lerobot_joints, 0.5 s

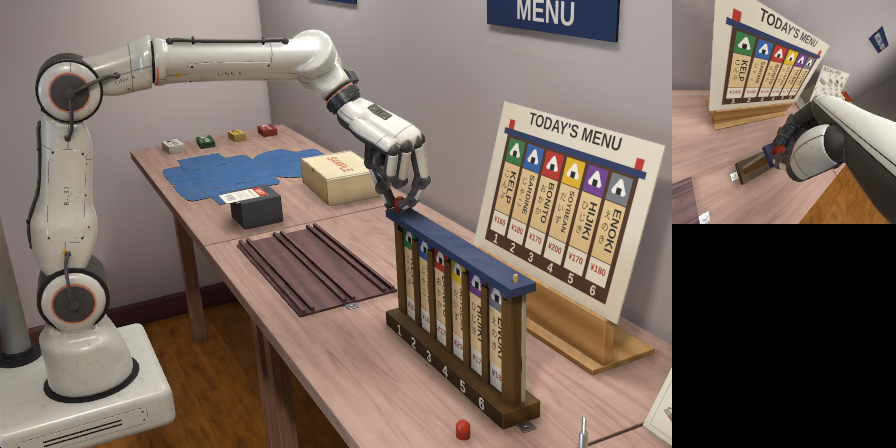R joints 5 3 93 -50 69 36, 636 -138 250, 1 -2 -100, 64 -77 2, 9, tips 21 51 176, 35 84 178, 8 80 177, -14 62 79, -31 60 72. Torso joints 379. Base. Camera 27 -1364 732, 34 87 -36, 92 -39 -8
{"j1.pos": 5.5, "j2.pos": 3.2, "j3.pos": 93.0, "j4.pos": -49.5, "j5.pos": 68.5, "j6.pos": 36.1, "grip.pos": 7, "thumb_x.pos": 21.3, "thumb_y.pos": 51.2, "thumb_z.pos": 175.8, "index_x.pos": 34.8, "index_y.pos": 83.6, "index_z.pos": 178.2, "middle_x.pos": 8.3, "middle_y.pos": 80.2, "middle_z.pos": 177.1, "ring_x.pos": -14.4, "ring_y.pos": 61.5, "ring_z.pos": 78.8, "little_x.pos": -31.4, "little_y.pos": 59.7, "little_z.pos": 71.7, "t1.pos": 379.3, "forward.pos": 0.0, "left.pos": 0.0, "turn_left.pos": 0.0}

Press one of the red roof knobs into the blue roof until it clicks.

{"j1.pos": 5.5, "j2.pos": 3.1, "j3.pos": 92.8, "j4.pos": -49.6, "j5.pos": 68.6, "j6.pos": 36.0, "grip.pos": 9, "thumb_x.pos": 21.4, "thumb_y.pos": 49.4, "thumb_z.pos": 175.7, "index_x.pos": 34.1, "index_y.pos": 85.9, "index_z.pos": 178.6, "middle_x.pos": 8.4, "middle_y.pos": 81.7, "middle_z.pos": 178.5, "ring_x.pos": -14.3, "ring_y.pos": 61.5, "ring_z.pos": 78.8, "little_x.pos": -31.1, "little_y.pos": 59.9, "little_z.pos": 71.4, "t1.pos": 380.1, "forward.pos": 0.1, "left.pos": 0.2, "turn_left.pos": 0.0}
